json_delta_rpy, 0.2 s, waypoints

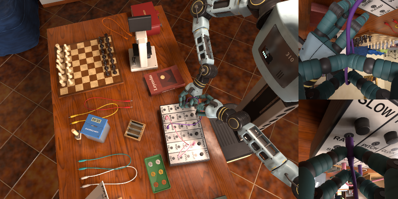R 412 -68 852, 57 29 -77, -40 92 6, 4, tips 19 -7 129, 19 13 130, -19 5 130, -19 -4 130. L 372 -26 955, 40 -77 -50, 88 47 0, 0, tips 19 4 110, 19 -6 110, -19 -7 129, -19 6 129. Base. Camera 688 334 1874, -10 -43 -90, -96 27 -2

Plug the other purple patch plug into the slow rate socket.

{"right": {"position": {"x": -0.1, "y": -0.6, "z": -12.4}, "rotation": {"roll": 0.0, "pitch": 0.2, "yaw": -0.1}, "grip": 0.00, "thumb": {"thumb_x": -0.2, "thumb_y": 23.0, "thumb_z": -13.7}, "index": {"index_x": -1.0, "index_y": -38.6, "index_z": -29.6}, "middle": {"middle_x": 0.0, "middle_y": -37.1, "middle_z": -31.5}, "ring": {"ring_x": 0.0, "ring_y": 37.1, "ring_z": -31.5}}, "left": {"position": {"x": -0.2, "y": -0.1, "z": -2.3}, "thumb": {"thumb_x": 0.0, "thumb_y": -14.1, "thumb_z": -13.1}, "index": {"index_x": 0.0, "index_y": 20.9, "index_z": -22.0}, "middle": {"middle_x": 0.0, "middle_y": 3.7, "middle_z": -1.4}, "ring": {"ring_x": 0.0, "ring_y": -3.7, "ring_z": -1.5}}}
